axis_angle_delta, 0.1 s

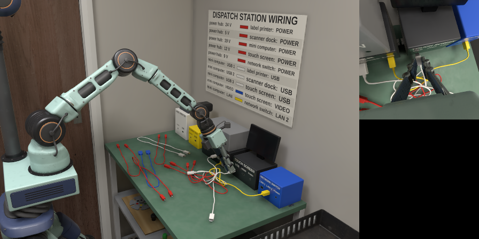R 711 -148 58, 39 -29 -87, -1 -95 31, 16. Base. Camera -64 -1111 730, 45 82 -35, 88 -48 1

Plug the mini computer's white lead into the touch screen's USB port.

position: -0.6 0.0 0.1; gripper: 0.8
